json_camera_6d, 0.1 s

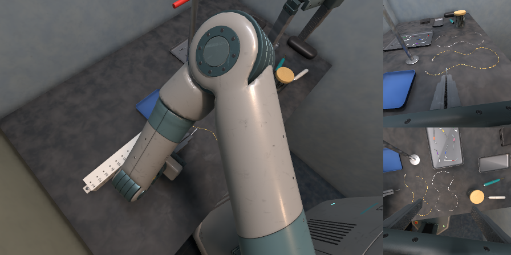R 258 -234 494, -9 38 92, 87 -41 26, 128. L -15 36 628, 48 -35 80, 76 63 -18, 3. Camera 644, 9 -38 -92
{"right": {"position": [0.258, -0.234, 0.494], "rotation": [-0.477, -0.827, 0.299, 0.874, -0.411, 0.258], "gripper": 0.128}, "left": {"position": [-0.015, 0.036, 0.628], "rotation": [0.440, -0.698, -0.565, 0.759, 0.625, -0.182], "gripper": 0.003}}

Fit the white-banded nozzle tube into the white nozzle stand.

{"right": {"position": [0.258, -0.234, 0.494], "rotation": [-0.477, -0.827, 0.297, 0.874, -0.411, 0.258], "gripper": 0.128}, "left": {"position": [-0.018, 0.035, 0.620], "rotation": [0.416, -0.716, -0.560, 0.777, 0.600, -0.189], "gripper": 0.000}}
